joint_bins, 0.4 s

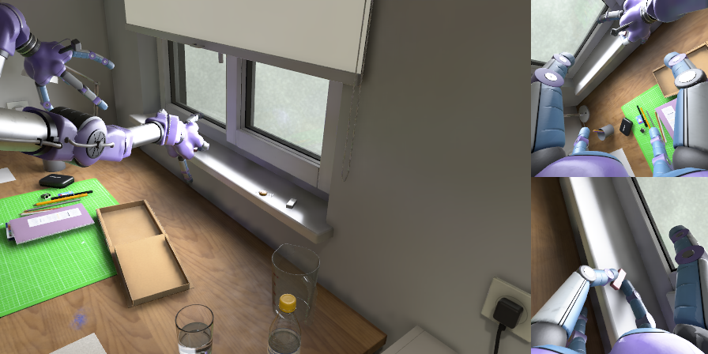R joints 59 -17 19 1 -24 92, 950 36 14, 81 26 -52, 31 -95 0, 12, tips 0 -17 179, 117 0 177, 0 15 179, -117 0 177. L joints 30 -9 121 46 -137 122, 659 208 237, 68 -7 -73, -24 -96 -14, 195, tips 0 110 179, 110 0 179, 0 -110 179, -110 0 179. Camera -98 -832 523, 80 44 -42, 50 -87 4

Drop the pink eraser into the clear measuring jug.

103 130 190 147 67 142 0 128 125 130 130 128 127 128 132 130 126 128 126 128 128 128 128 128 128 255 128 128 128 128 128 128 128 128 128 128 128 128
